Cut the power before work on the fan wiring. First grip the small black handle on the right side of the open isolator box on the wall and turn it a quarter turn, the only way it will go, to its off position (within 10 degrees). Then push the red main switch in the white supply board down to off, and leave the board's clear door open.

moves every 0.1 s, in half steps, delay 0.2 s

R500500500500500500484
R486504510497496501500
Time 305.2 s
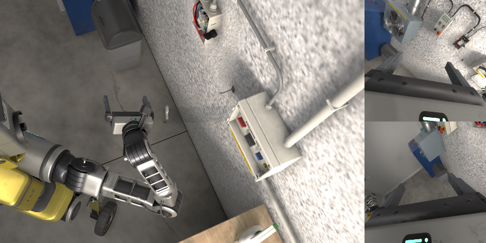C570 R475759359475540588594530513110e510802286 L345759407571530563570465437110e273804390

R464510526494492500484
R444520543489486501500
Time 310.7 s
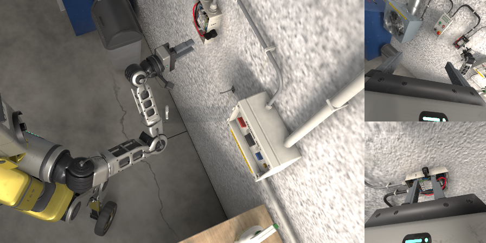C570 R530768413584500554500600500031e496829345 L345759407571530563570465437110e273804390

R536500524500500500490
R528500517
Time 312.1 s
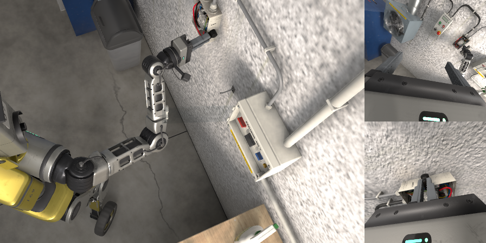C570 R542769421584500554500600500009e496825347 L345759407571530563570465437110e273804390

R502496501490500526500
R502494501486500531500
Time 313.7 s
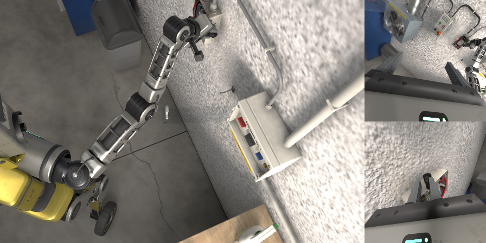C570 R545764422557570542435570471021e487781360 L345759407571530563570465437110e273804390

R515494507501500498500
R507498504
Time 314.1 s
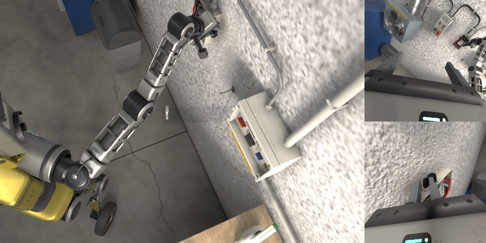C570 R547762423557571542434569471020e485774359 L345759407571530563570465437110e273804390

hold
R505498504
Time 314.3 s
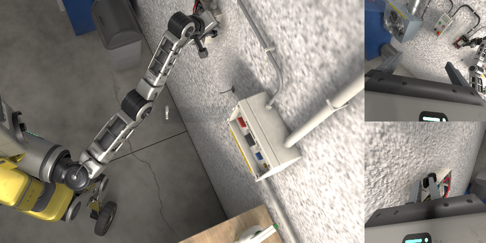C570 R547762423556572541433569471019e484772359 L345759407572530563570465437110e273804390

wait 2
R495490496503500497509
R486484491
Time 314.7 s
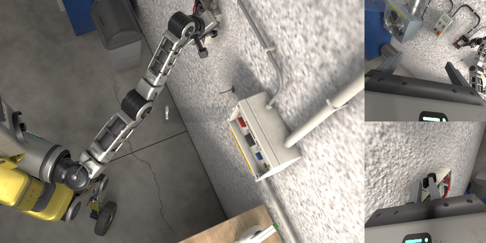C570 R547762423556572541433568471019e484772359 L345759407571530563570465437110e273804390

R478480485
R478478483501500498500
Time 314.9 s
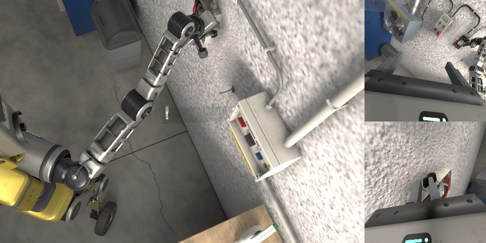C570 R547761423556571542434569471028e485773359 L345759407571530563570465437110e273804390

R493498487503506490500
R509526492506514481500
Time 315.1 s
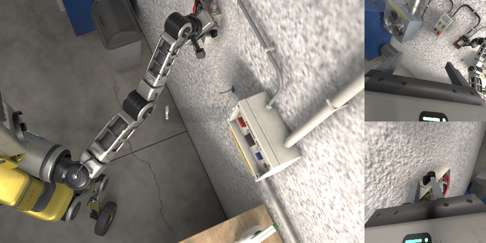C570 R544759421557571542434570471028e485774359 L345759407571530563570465437110e273804390

R512550495510516476500
R505560491515514473500
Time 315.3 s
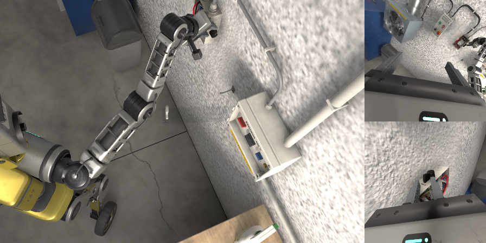C570 R543757420558569543435571472028e486778360 L345759407571530563570465437110e273804390

R492570485517510474500
R484584478515506478472
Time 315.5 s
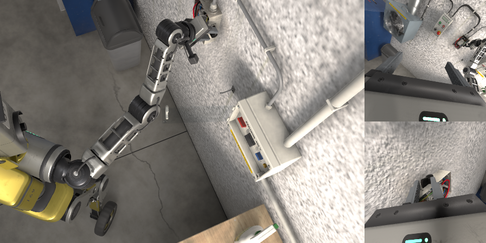C570 R544763419568561540442579480028e490790360 L346759407571530563570465437110e273804390

R473586473515500480500
R465584466514498481500
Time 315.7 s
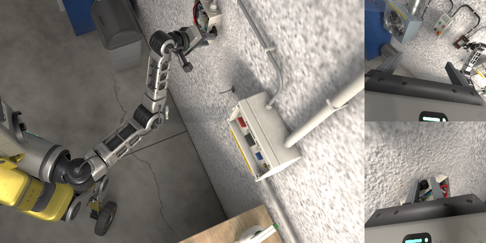C570 R543770417576551541449585487028e493804358 L345759407572530563570465437110e273804390

R466586460511496485500
R473588458510496488500e492602426
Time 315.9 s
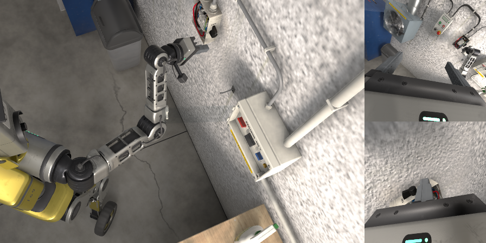C570 R542778415579544543455589492000e494819353 L346759407571531563570465437110e273804390

R482590452507494492500
R489588448506492494500
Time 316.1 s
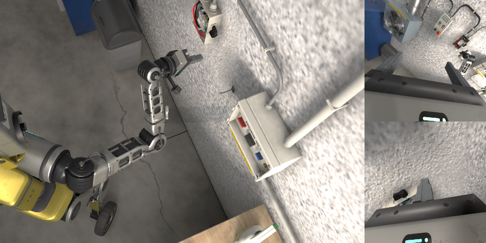C570 R537790410581535547463593496000e495831345 L345759407572530563570465437110e273804390

R498584441506492494500
R504582434504492495500
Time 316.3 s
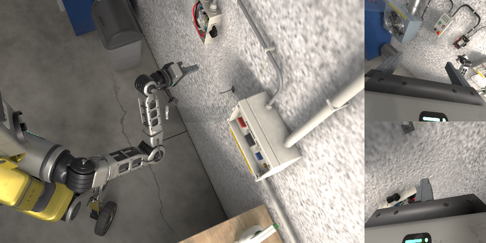C570 R534800405581530550466594498000e493842336 L345759407572530563570465437110e273804390

R511572426503490497500
R518558417501490498500e464534375
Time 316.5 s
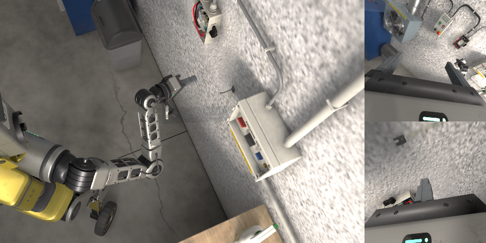C570 R534809398580527553469595500000e492850323 L345759407572530563570465437110e273804390

R523538409498490499500e463518385
R526520403498490499500
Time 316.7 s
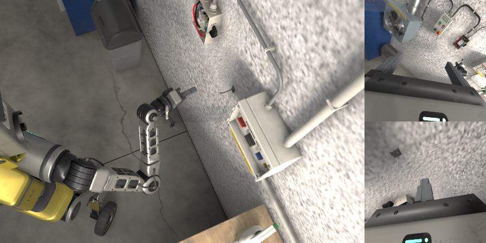C570 R535817390579525557470595500000e489855309 L345759407572530563570465437110e273804390

R529496402497492501500
R529476402497494503500
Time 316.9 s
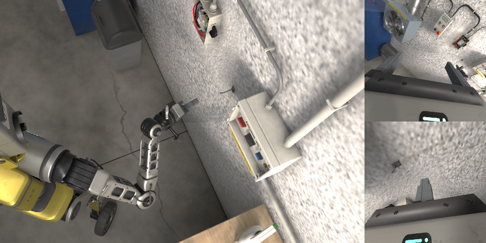C570 R537821383577524559470596499000e485857296 L345759407572530563570465437110e273804390

R523456409495496503500
R518442416493496502500
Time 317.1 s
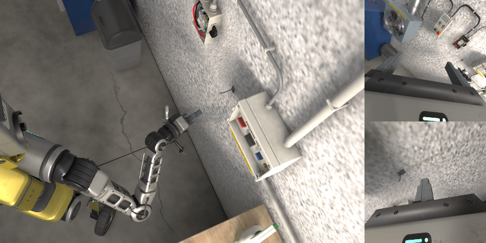C570 R540821370574525562470595497000e482856285 L345759407572530563570465437110e273804390

R514430423493498502500
R510422430493500502500
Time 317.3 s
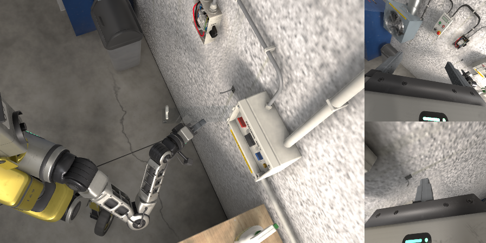C570 R543816359572527564470595495000e482853279 L345759407572530563570465437110e273804390

R506414441495500503500
R505408451496500501500
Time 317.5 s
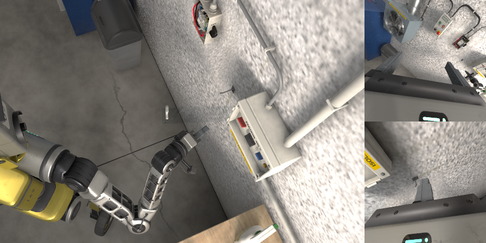C570 R544809351571529564469595492000e484849276 L345759407572530563570465437110e273804390

R506402460494502500500
R506400468493502502500
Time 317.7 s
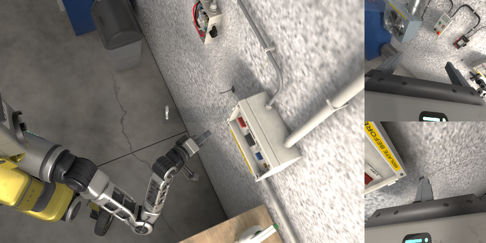C570 R545802345571531563469594490000e489844275 L345759407572530563570465437110e273804390

R509398478495502503500
R513398485497504501500
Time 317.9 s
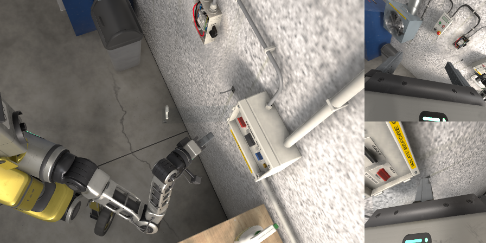C570 R546789339571532562468594487000e495836276 L345759407571530563570465437110e273804390

R520410496497504501500
R525428506497504501500
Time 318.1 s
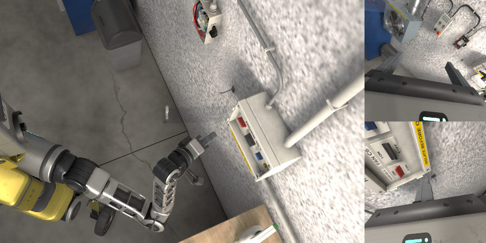C570 R547778337571535561467593485000e501825277 L345759407571530563570465437110e273804390

R529450509
R528468511
